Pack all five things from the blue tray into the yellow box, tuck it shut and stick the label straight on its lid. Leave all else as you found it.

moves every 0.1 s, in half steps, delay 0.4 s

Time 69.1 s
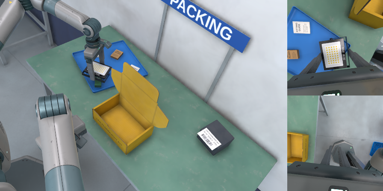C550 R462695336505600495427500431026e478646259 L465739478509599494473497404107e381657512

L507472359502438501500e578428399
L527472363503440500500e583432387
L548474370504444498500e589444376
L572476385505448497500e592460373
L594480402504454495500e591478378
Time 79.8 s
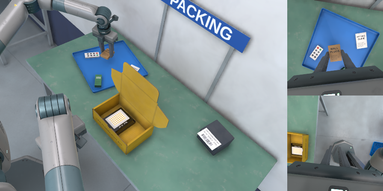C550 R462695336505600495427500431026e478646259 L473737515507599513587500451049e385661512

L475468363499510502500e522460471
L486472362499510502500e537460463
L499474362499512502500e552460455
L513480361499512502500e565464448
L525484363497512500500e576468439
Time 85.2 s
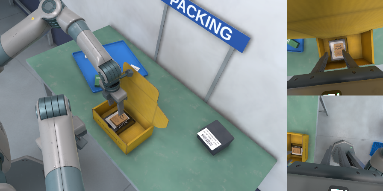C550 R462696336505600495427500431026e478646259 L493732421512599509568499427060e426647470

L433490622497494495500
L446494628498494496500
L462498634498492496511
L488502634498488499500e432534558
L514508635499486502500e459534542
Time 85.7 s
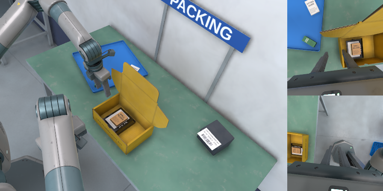C550 R462696336505600495427500431026e478646259 L476728443518598508570493429060e404643491

L539512627500484503500e493530520
L559516622502484504500
L577520610503484505500
L592522599503484505500
L601524588502484507500e591534464
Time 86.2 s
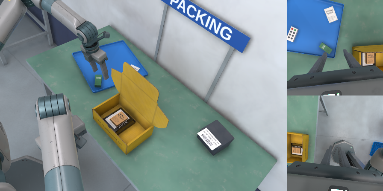C550 R462695336505600495427500431026e478646259 L472728470519598507574490434071e386650506

L607526581503484508500
L611526573505484507500
L609528566505484507500
L598532555505486504500
L580536542505488504500
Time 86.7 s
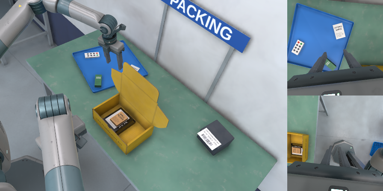C550 R462695336505600495427500431026e478646259 L489733492513599509582494443071e395657505

L551528523
L526516509
hold
hold
hold
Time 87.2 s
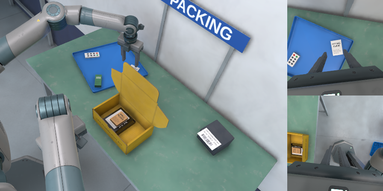C550 R462695336505600495427500431026e478646259 L509740505506599511587500452071e418667493

hold
hold
hold
L501498498
hold
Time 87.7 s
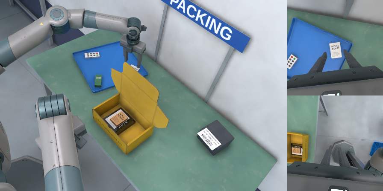C550 R462695336505600495427500431026e478646259 L511741506506599513588500452071e422670490

hold
hold
hold
L496520499e504508498
L496544499e507520501
L497558500e509528502
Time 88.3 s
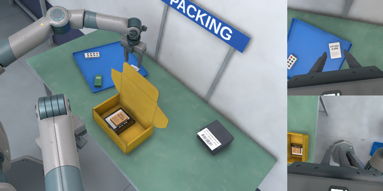C550 R462695336505600495427500431026e478646259 L512741506507599513588500452071e422670490

L497560500500500500497
L497550500
L496540499500500500497
L497524500
L497512500500500500497
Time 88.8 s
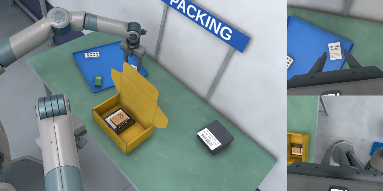C550 R462695336505600495427500431026e478646259 L512748506506599513588500452070e422672490

hold
L497498500498500499497
hold
L497498500500500500497
hold
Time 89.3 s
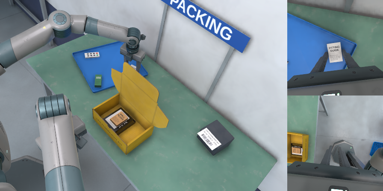C550 R462695336505600495427500431026e478646259 L512755506506599513588500452062e423676491

L498498499500500500497
hold
L496484499
L496460499
L482440493500502500500
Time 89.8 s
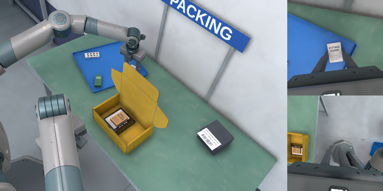C550 R462695336505600495427500431026e478646259 L512755506506599512588500452057e423676491

L459432481e464450517
L429434469497504500500e438438536
L406436456497504500500
L394440446496506502500
L387446438496506502500
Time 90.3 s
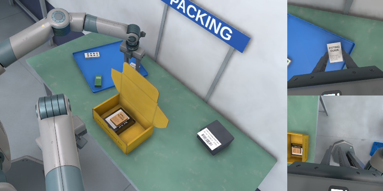C550 R462695336505600495427500431026e478646259 L511749505507599512588500452057e422674492

L388450431496506502500e416450536
L389452424496508502500e420452529
L394454415496508502500e431454520
L399456409496508502500e441460513
L411460398496510502500e458464503
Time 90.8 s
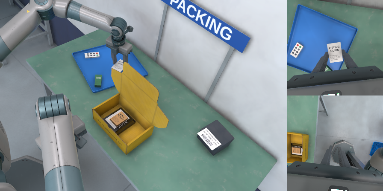C550 R462695336505600495427500431026e478646259 L492737495507599511586499449057e405661501

L424464388496510502500e475464492
L443470378497512503500e501464477
L466476371499512502500e525464464
L492482364499514502500e551466449
L516490367500514500500e572472438
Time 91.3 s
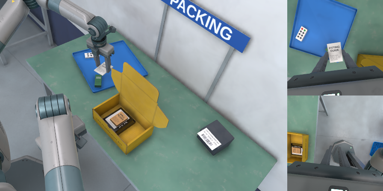C550 R462695336505600495427500431026e478646259 L472728477508599508583498444057e390651505

L538496369500514500500e586478426
L555500376500512500500e596488419
L570506384500512500500e601498412
L581510390501510498500e600506407
L587516398501510498500e600514404
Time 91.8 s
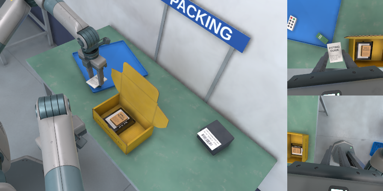C550 R462695336505600495427500431026e478646259 L469724450508599508577499436057e395643497

L591518402503510497500
L588524415503510497500
L578528430503508497500
L556528453501506498500
hold
